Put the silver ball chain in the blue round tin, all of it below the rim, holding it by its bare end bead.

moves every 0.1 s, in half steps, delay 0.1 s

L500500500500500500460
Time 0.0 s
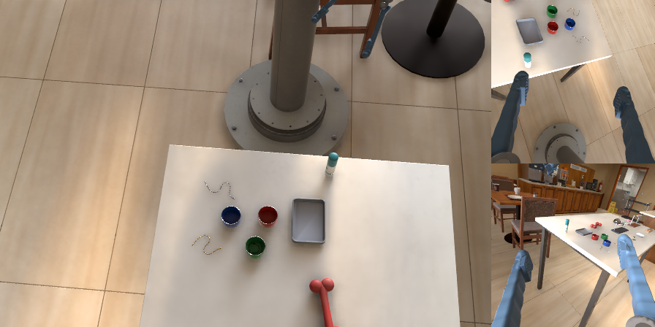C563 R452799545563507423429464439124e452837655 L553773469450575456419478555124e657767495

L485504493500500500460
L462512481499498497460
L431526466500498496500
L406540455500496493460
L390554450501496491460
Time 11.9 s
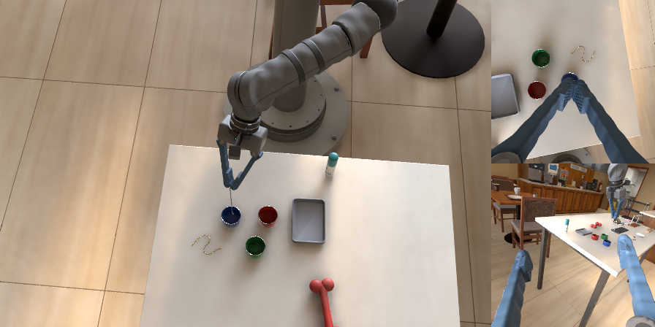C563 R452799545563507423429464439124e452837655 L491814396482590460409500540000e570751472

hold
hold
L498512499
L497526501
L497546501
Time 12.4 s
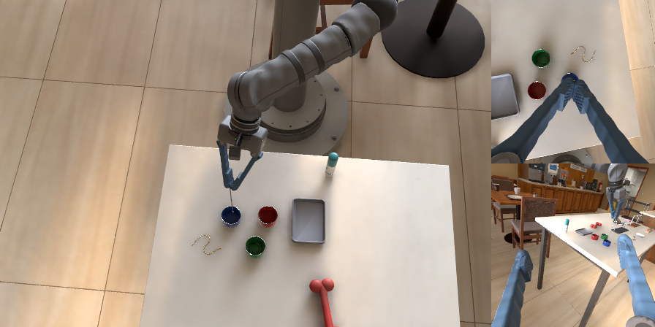C563 R452799545563507423429464439124e452837655 L491815396482590460409500540000e570751472

L498558499
L498564499
L498566499
L498566499
L501568498
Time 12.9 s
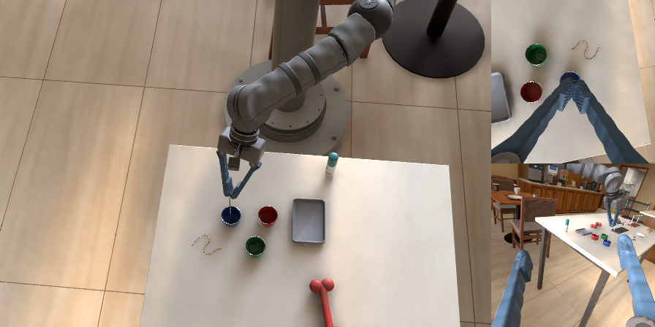C563 R452799545563507423429464439124e452837655 L490828396482590460408500540000e568758471

L499566497
L499566497
L498566496
L498566496
L498560496
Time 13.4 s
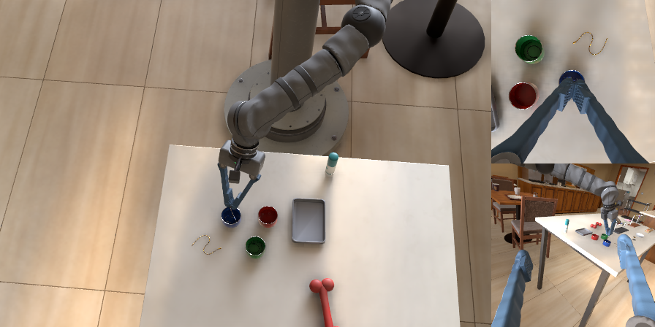C563 R452799545563507423429464439124e452837655 L490842396482590460409500540000e566766472

L498552496
L496538495
L499530494
hold
L498508499
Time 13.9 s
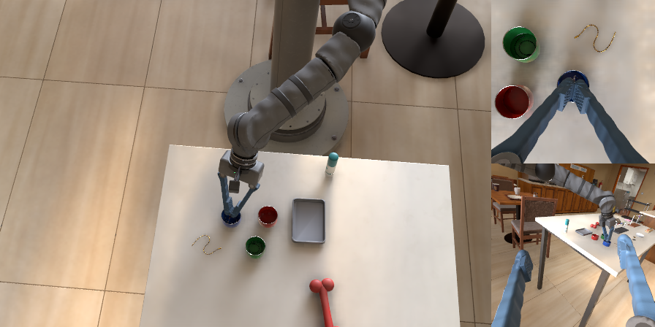C563 R452799545563507423429464439124e452837655 L489852395482590460408500540000e562773474

hold
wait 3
L500500500500500500510
L501500498500500500509
hold
L500500500
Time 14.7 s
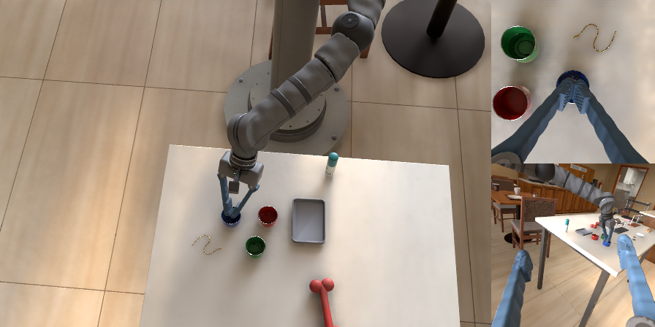C563 R452799545563507423429464439124e452837655 L489852394482590460409500540003e562774474

hold
hold
hold
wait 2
L502478504500500500537
L504454509
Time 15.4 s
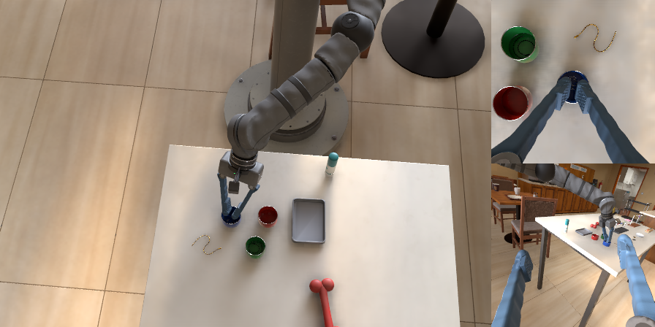C563 R452799545563507423429464439124e452837655 L489852395482590460409500540008e562774474

L511428524
L518418539
L526418556
L531426567
L529442563
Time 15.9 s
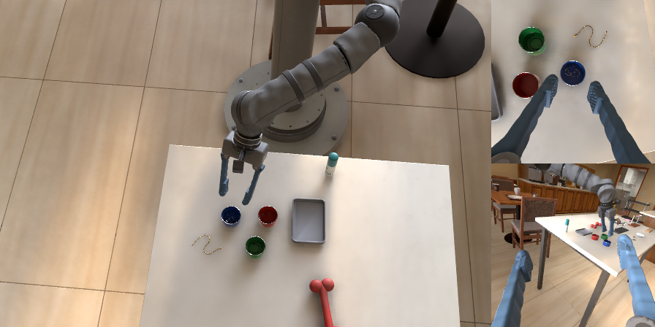C563 R452799545563507423429464439124e452837655 L493837402482590459409500540045e573763470

L524458553
L515478533
hold
hold
hold
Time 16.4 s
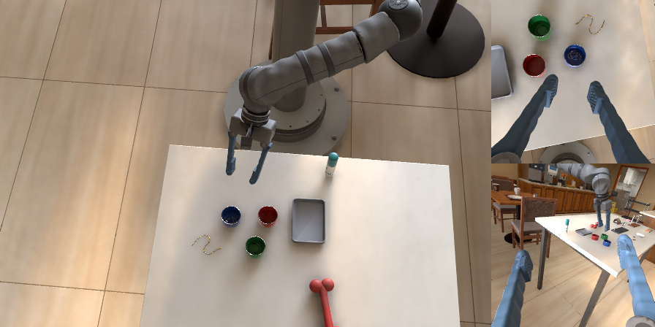C563 R452799545563507423429464439124e452837655 L496830410482590460409500540045e584755469

hold
hold
hold
hold
hold
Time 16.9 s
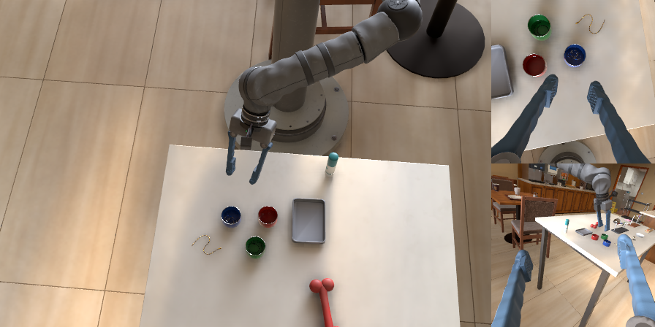C563 R452799545563507423429464439124e452837655 L496830410482590460409500540045e583755469

hold
hold
hold
hold
hold
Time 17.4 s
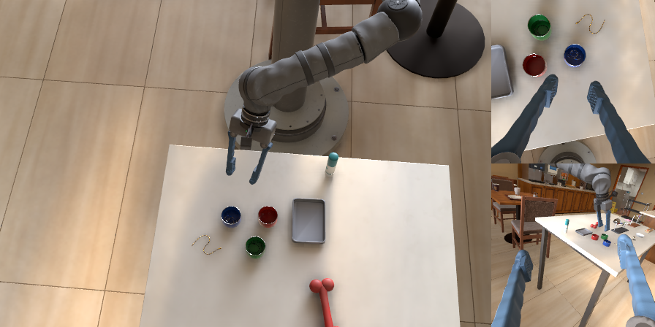C563 R452799545563507423429464439124e452837655 L496830410482590460409500540045e583755469

done
